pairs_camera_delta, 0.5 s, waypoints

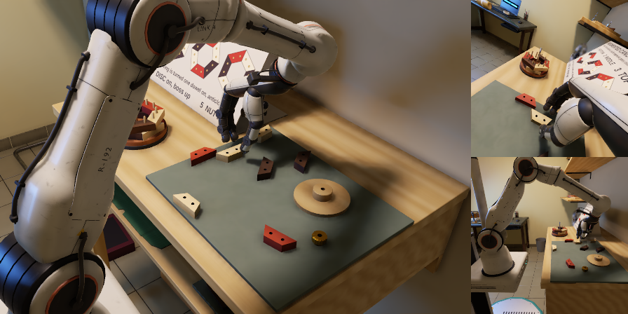R 5 -40 1117, -15 86 48, -59 -47 66, 34, tips 21 39 176, 34 94 178, 9 94 178, -14 57 94, -30 56 84. Base. Camera 661, 2 -82 -57

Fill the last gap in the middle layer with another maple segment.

position x=-1 y=+17 z=+12 rotation rx=+0.0 ry=-0.1 rz=+0.0 grip=-11 thumb thumb_x=+0 thumb_y=+6 thumb_z=+0 index index_x=+0 index_y=-5 index_z=+0 middle middle_x=+0 middle_y=-7 middle_z=+0 ring ring_x=+0 ring_y=+0 ring_z=+0 little little_x=+0 little_y=+0 little_z=+0 | base forward=+0 left=+0 turn_left=+0.0
